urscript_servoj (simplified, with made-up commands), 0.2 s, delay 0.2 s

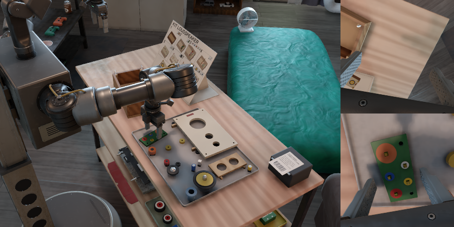R joints 100 24 -120 118 -63 -3 -5, 441 -181 842, -1 0 -100, 10 -100 0, 71. L joints -39 140 44 100 -75 35 139, 504 384 1103, 0 0 -100, 0 100 0, 110. Torso joints 699. Base. Camera -167 -1147 1892, 45 62 -64, 81 -58 1
right: servoj([1.7515, 0.4163, -2.0864, 2.0598, -1.1042, -0.0484, -0.0822])
right: rq_move(90)
left: servoj([-0.6795, 2.4462, 0.7661, 1.7492, -1.3105, 0.6056, 2.4326])
left: rq_move(0)
set_torso([0.699])
set_base([0.000, 0.000, 0.0000])

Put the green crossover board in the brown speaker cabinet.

right: servoj([1.7459, 0.4173, -2.0876, 2.0591, -1.1020, -0.0570, -0.0839])
set_base([0.000, 0.000, -0.0001])
